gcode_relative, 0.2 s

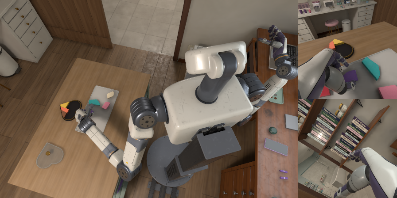R 347 -491 468, 87 48 9, 48 -88 3, 96, tips 15 -12 123, 21 106 124, 4 106 125, -13 107 122, -28 104 102. L 350 534 42, 43 -30 -85, -57 -82 0, 27, tips 15 -17 124, 15 -76 125, 6 -43 74, -10 -40 66, -21 -39 60. Base. Camera -196 283 1164, 43 -12 -90, -26 -97 1

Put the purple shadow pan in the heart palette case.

T2 G91 G1 X-0.1 Y-0.4 Z0.0 A-0.1 B-0.2 C0.0 S27.3
